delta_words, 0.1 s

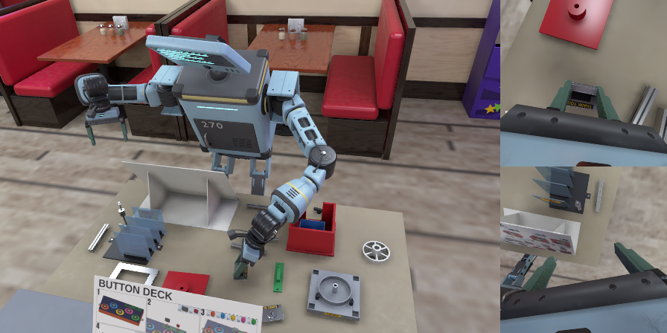R -574 728 1222, 3 98 -17, -99 0 -17, 110. L -90 1012 823, -48 87 -11, 4 14 99, 44. Base. Camera 1074, -3 58 81, 100 5 0

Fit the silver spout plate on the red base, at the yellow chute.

R right 0 L right 18 up 12 away 1 tipnear 12 cw 9 tipright 3 close 10 B500500500
